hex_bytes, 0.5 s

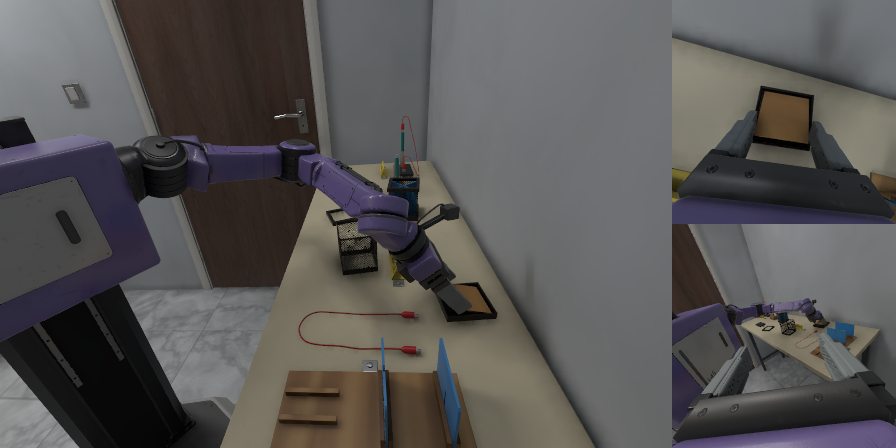R -419 143 117, 66 7 75, 75 4 -66, 94. L 184 407 470, 62 79 0, 0 0 -100, 73. Base. Camera 444, -4 47 88, 100 9 0

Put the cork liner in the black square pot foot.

8008008008008008000007F97FC8087FB7F67FC40C800800800
